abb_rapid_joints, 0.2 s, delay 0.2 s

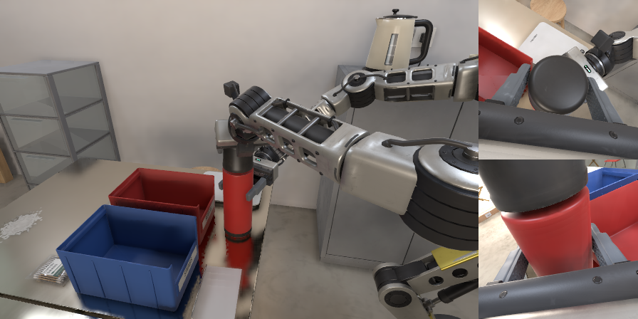R joints 81 22 -126 53 -134 -45 -134, 627 -44 134, 40 90 -17, 92 -40 1, 74. L joints 85 13 -82 56 108 -51 -36, 625 -55 246, 26 -70 -66, -94 -35 0, 73. Torso joints 237. Camera 504 530 523, 17 -87 -46, -98 -20 0
T_ROB_R: MoveAbsJ [80.8,22.5,-126.1,52.9,-134.0,-44.6,-133.7], vmax, fine, tool0;
T_ROB_R: g_MoveTo 73.7;
T_ROB_L: MoveAbsJ [85.5,12.9,-81.8,55.7,108.3,-51.3,-35.8], vmax, fine, tool0;
T_ROB_L: g_MoveTo 72.7;
Set_torso [236.9];

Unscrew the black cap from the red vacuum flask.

T_ROB_R: MoveAbsJ [80.6,22.3,-126.1,52.5,-133.8,-44.5,-133.4], vmax, fine, tool0;
T_ROB_R: g_MoveTo 63.5;
T_ROB_L: MoveAbsJ [84.7,12.4,-81.7,55.1,108.2,-51.1,-36.6], vmax, fine, tool0;
T_ROB_L: g_MoveTo 62.8;
